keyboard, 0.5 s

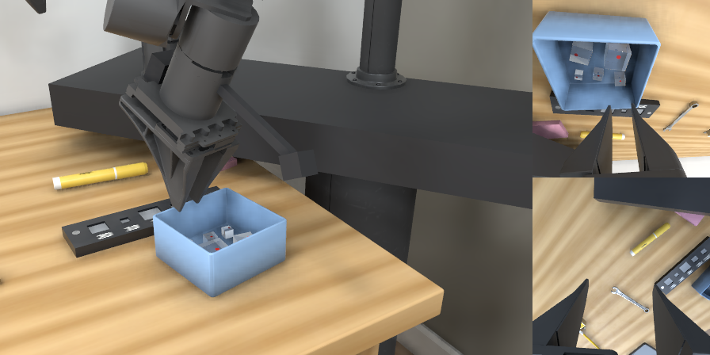R -296 120 717, 2 100 2, 93 -1 -36, 75. L -76 279 531, -39 89 23, -59 -6 -80, 23. Camera 353, 0 44 90, 100 -1 0

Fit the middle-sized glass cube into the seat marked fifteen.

L> a2 f36 s2 e2 j2
